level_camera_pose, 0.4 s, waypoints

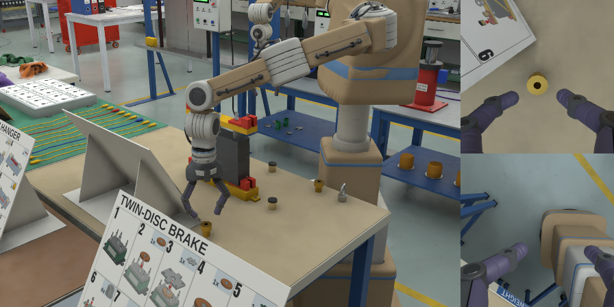R 116 564 1874, 0 100 0, 100 0 -5, 64, tips 0 -19 146, 0 62 147. L -68 639 1082, 0 100 0, 97 0 26, 42, tips 0 30 145, 0 -29 146. Base. Camera 1510, 0 40 91, 100 1 0
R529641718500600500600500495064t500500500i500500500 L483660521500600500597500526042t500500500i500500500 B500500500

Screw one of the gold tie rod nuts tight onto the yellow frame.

Rt500500499 L483668521500600500597500526044t500501500i500498501
